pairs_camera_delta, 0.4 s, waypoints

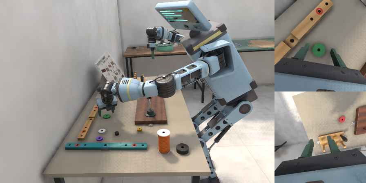R 133 -293 1733, 7 92 38, -6 38 -92, 46. L -189 129 1255, -15 66 74, 89 -23 39, 72. Base. Camera 617, -7 -92 -38

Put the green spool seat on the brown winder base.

R: position x=+0 y=+0 z=+0 | L: position x=-1 y=+16 z=+6 rotation rx=-0.2 ry=+0.0 rz=+0.1 | base forward=+0 left=+0 turn_left=+0.0
